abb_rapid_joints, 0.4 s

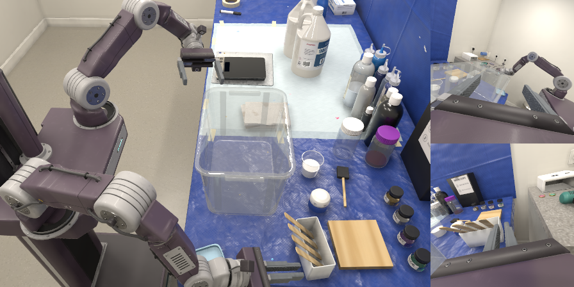R joints 19 64 92 139 51 16, 683 -261 944, 92 22 -33, 23 -97 0, 13. L joints 50 50 86 61 110 46, 413 275 1133, 27 -96 -7, -95 -27 15, 110. Torso joints 688. Camera 519 -624 1779, -6 69 -72, 100 6 -2
T_ROB_R: MoveAbsJ [19.1,64.3,91.9,139.3,51.4,16.4], vmax, fine, tool0;
T_ROB_R: g_MoveTo 13.5;
T_ROB_L: MoveAbsJ [50.2,50.5,85.8,60.7,110.0,45.9], vmax, fine, tool0;
T_ROB_L: g_MoveTo 110.0;
Set_torso [688.1];

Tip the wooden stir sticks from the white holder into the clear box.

T_ROB_R: MoveAbsJ [16.6,65.5,90.3,145.0,49.4,14.4], vmax, fine, tool0;
T_ROB_L: MoveAbsJ [50.3,50.6,85.7,60.7,110.1,45.9], vmax, fine, tool0;
